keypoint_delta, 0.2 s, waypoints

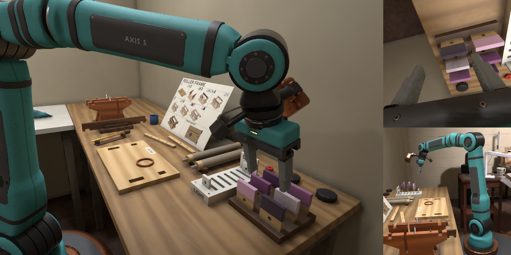R 154 221 390, 22 96 14, -52 0 85, 70. Camera 386, 1 31 95, 100 -2 0

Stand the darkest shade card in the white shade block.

R514527525505499505502500503
